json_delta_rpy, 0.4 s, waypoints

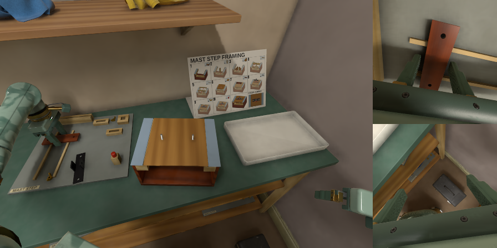R 442 -311 103, 42 1 -91, 0 -100 -1, 110. L 387 657 31, 0 1 -100, -87 -49 0, 51. Base. Head 20 46. Camera 165 28 549, 65 24 -72, 34 -94 0

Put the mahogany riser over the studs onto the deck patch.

{"right": {"position": {"x": 0.0, "y": -0.1, "z": 0.0}}, "left": {"position": {"x": -0.3, "y": 0.7, "z": 0.6}, "rotation": {"roll": 0.1, "pitch": 0.0, "yaw": 0.0}, "grip": 0.26}}
